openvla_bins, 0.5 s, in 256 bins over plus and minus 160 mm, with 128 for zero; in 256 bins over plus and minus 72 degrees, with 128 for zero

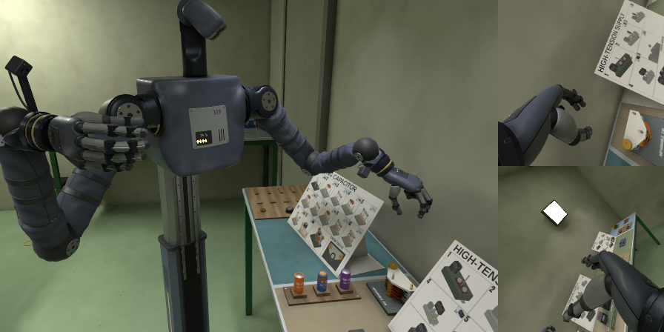R -175 -59 525, 94 -7 32, 33 31 -89, 96, tips 15 -12 123, 21 106 124, 4 106 125, -13 107 122, -28 104 102. L 470 133 974, 26 91 33, -80 2 59, 42, tips 15 -18 124, 24 -75 125, 6 -75 125, -10 -40 65, -21 -39 60. Base. Camera 711, 0 -95 -32

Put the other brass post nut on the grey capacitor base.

128 128 128 128 128 128 255 128 128 128 128 128 128 128 128 128 128 128 128 128 128 128 116 58 135 140 162 128 112 128 128 128 128 128 128 128 128 128 128 128 128 128 128 128 128 128 128
